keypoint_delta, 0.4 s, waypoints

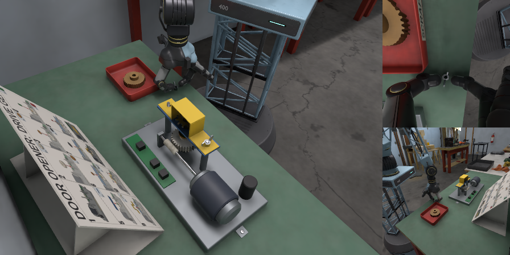R -8 665 770, 0 100 0, 83 0 56, 19, tips 0 -23 158, 30 125 157, 0 20 160, -30 125 157. Camera 676, 5 75 66, 100 -7 0

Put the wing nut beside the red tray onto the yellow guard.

R500500500512500507489500492t500506500i500499501m500492500
